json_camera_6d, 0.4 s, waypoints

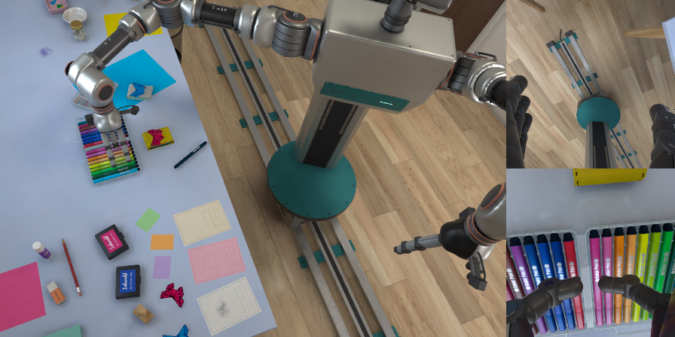R -445 -91 1267, -8 57 82, 40 77 -50, 14, tips 0 -17 129, 23 100 132, 0 15 130, -23 102 129. L 379 183 815, -11 51 86, -98 -22 0, 126, tips 0 76 145, 23 -74 147, 0 -74 147, -23 -74 147. Base. Camera 1115, 11 -51 -86
{"right": {"position": [-0.445, -0.091, 1.267], "rotation": [0.911, -0.292, 0.292, 0.405, 0.768, -0.497], "gripper": 0.014, "thumb": [0.000, -0.017, 0.129], "index": [0.023, 0.100, 0.132], "middle": [0.000, 0.015, 0.130], "ring": [-0.023, 0.102, 0.129]}, "left": {"position": [0.379, 0.183, 0.815], "rotation": [-0.191, 0.834, -0.518, -0.975, -0.222, 0.003], "gripper": 0.126, "thumb": [0.000, 0.076, 0.145], "index": [0.023, -0.074, 0.147], "middle": [0.000, -0.074, 0.147], "ring": [-0.023, -0.074, 0.147]}, "base": [0.000, 0.000, 0.000]}

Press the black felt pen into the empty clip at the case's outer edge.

{"right": {"position": [-0.433, -0.097, 1.257], "rotation": [0.904, -0.306, 0.299, 0.421, 0.762, -0.492], "gripper": 0.022, "thumb": [0.000, -0.021, 0.129], "index": [0.023, 0.104, 0.128], "middle": [0.000, 0.019, 0.130], "ring": [-0.023, 0.102, 0.129]}, "left": {"position": [0.379, 0.183, 0.816], "rotation": [-0.192, 0.834, -0.518, -0.975, -0.222, 0.003], "gripper": 0.126, "thumb": [0.000, 0.076, 0.145], "index": [0.023, -0.074, 0.147], "middle": [0.000, -0.074, 0.147], "ring": [-0.023, -0.074, 0.147]}, "base": [0.000, 0.000, 0.000]}
